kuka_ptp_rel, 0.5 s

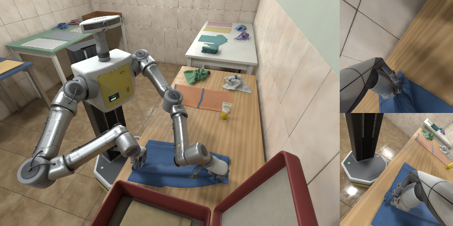R joints 43 60 -43 132 91 -84 -39, 465 -206 38, 9 -23 -97, -36 90 -25, 0, tips 17 41 135, 26 54 136, 8 54 136, -11 51 131. L joints 81 -1 -73 33 39 -85 69, 806 1 37, -13 32 -94, -93 -37 1, 0, tips 17 -40 135, 25 -54 136, 3 -52 134, -11 -49 131. Torso joints 624. Base. Camera 935 -513 834, -49 59 -64, 77 63 0

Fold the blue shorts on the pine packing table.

R: PTP_REL {A1 3.14, A2 0.42, A3 5.42, A4 1.52, A5 9.74, A6 1.08, A7 3.20}
L: PTP_REL {A1 -1.43, A2 8.25, A3 4.34, A4 16.38, A5 -2.60, A6 -8.95, A7 1.64}
